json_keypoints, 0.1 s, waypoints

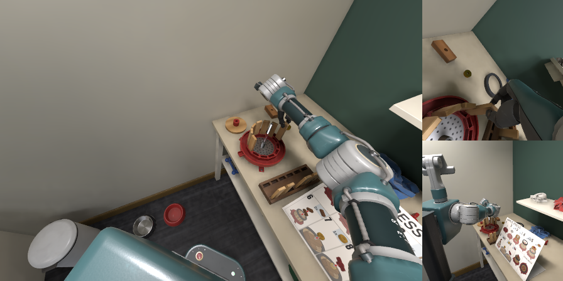R 692 -83 168, -16 -20 -97, 74 -67 2, 0, tips 15 38 124, 16 58 125, 7 45 63, -10 43 56, -22 42 51. Base. Camera 124 27 692, 55 23 -80, 39 -92 0
{"arm": {"points": [711.3, -58.0, 283.6, 684.6, -75.9, 167.5, 699.5, -89.3, 167.9], "thumb": [15.1, 38.0, 124.2], "index": [15.9, 57.7, 125.0], "middle": [6.8, 44.8, 62.5], "ring": [-10.0, 42.8, 55.8], "little": [-21.8, 41.6, 50.8]}, "base": [0.0, 0.0, 0.000]}

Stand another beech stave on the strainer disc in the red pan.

{"arm": {"points": [717.6, -56.2, 281.4, 690.3, -73.9, 165.5, 704.6, -87.9, 166.0], "thumb": [16.2, 52.2, 119.0], "index": [17.6, 44.8, 120.3], "ring": [-10.1, 43.1, 55.7], "little": [-21.4, 41.6, 50.7]}, "base": [0.4, 0.0, 0.000]}
